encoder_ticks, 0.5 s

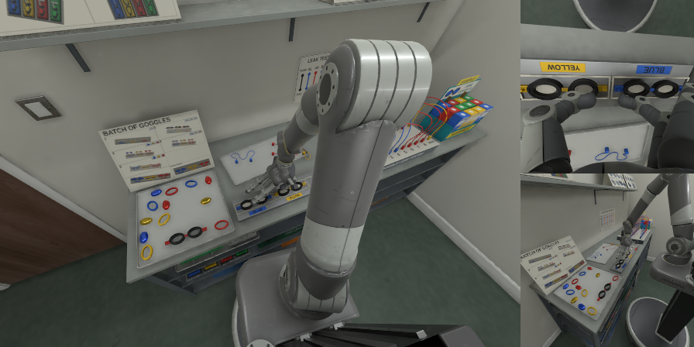R joints 19 17 10 130 -5 41 -125, 446 -41 892, -2 11 -99, -16 98 11, 34, tips 0 -30 158, 30 124 158, 0 27 160, -30 124 158. Torso joints 730. Base. Camera 14 139 1593, 61 -15 -78, -24 -97 0
2269,2241,2158,3527,1992,2518,627,34,0,-30,158,30,124,158,0,27,160,-30,124,158,730,0,0,2048

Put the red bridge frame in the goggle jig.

2131,2207,2214,3584,2014,2468,829,34,0,-30,158,30,125,157,0,27,160,-30,125,157,730,0,0,2048
